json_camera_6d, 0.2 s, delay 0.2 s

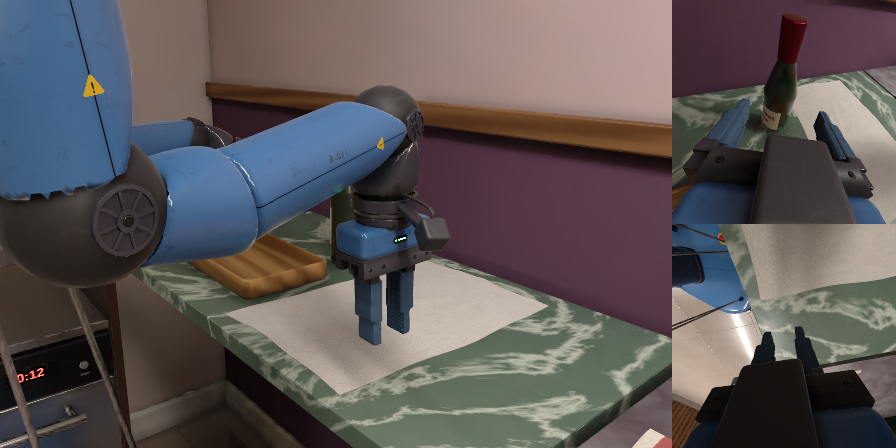R 54 112 654, 3 95 30, 80 -20 56, 31. L -47 -71 1062, 91 31 29, 20 28 -94, 94. Base. Camera 388, 1 -96 -28
{"right": {"position": [0.054, 0.112, 0.654], "rotation": [-0.598, -0.225, 0.769, 0.801, -0.198, 0.564], "gripper": 0.031}, "left": {"position": [-0.047, -0.071, 1.062], "rotation": [0.372, -0.908, -0.190, 0.201, 0.279, -0.939], "gripper": 0.094}, "base": [0.000, 0.000, 0.000]}

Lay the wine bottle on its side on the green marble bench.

{"right": {"position": [0.055, 0.113, 0.654], "rotation": [-0.597, -0.227, 0.769, 0.802, -0.197, 0.564], "gripper": 0.031}, "left": {"position": [-0.008, -0.019, 1.092], "rotation": [0.370, -0.910, -0.185, 0.218, 0.279, -0.935], "gripper": 0.094}, "base": [0.000, 0.000, 0.000]}
